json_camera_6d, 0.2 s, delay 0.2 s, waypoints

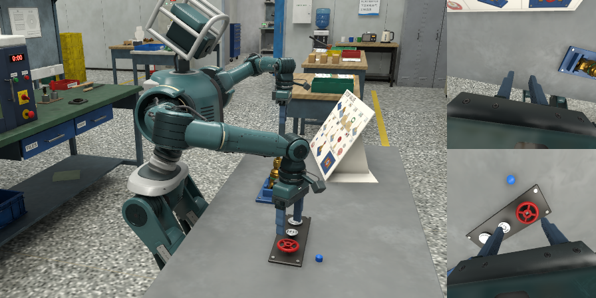R 171 193 1086, 0 95 32, -61 26 -75, 79. L 233 -116 1638, 0 94 33, -29 31 -90, 32. Base. Camera 1434, -1 -95 -32
{"right": {"position": [0.171, 0.193, 1.086], "rotation": [0.792, 0.200, -0.577, -0.611, 0.255, -0.749], "gripper": 0.079}, "left": {"position": [0.233, -0.116, 1.638], "rotation": [0.958, 0.092, -0.272, -0.287, 0.314, -0.905], "gripper": 0.032}, "base": [0.000, 0.000, 0.000]}

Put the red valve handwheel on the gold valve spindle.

{"right": {"position": [0.169, 0.220, 1.073], "rotation": [0.851, 0.171, -0.496, -0.525, 0.274, -0.806], "gripper": 0.079}, "left": {"position": [0.233, -0.116, 1.638], "rotation": [0.960, 0.085, -0.266, -0.279, 0.327, -0.903], "gripper": 0.032}, "base": [0.000, 0.000, 0.000]}
